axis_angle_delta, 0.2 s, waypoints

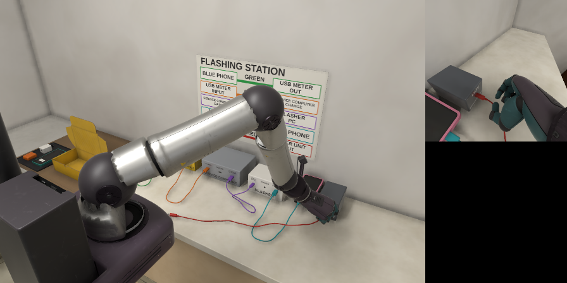R 631 -313 996, 46 5 -89, 11 -99 0, 1, tips 17 35 106, 18 59 107, 7 43 74, -10 40 66, -21 40 59. Base. Camera -258 -480 1723, 73 50 -47, 56 -83 -2

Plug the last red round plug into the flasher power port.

position: -1.9 2.0 0.5; rotation: 0.19 -0.89 0.41 10.6; gripper: 0.0; thumb: 0.0 0.1 0.0; index: 0.0 -0.2 0.0; middle: -0.1 0.0 0.0; little: 0.0 0.0 -0.1
base: 0.0 0.0 0.0
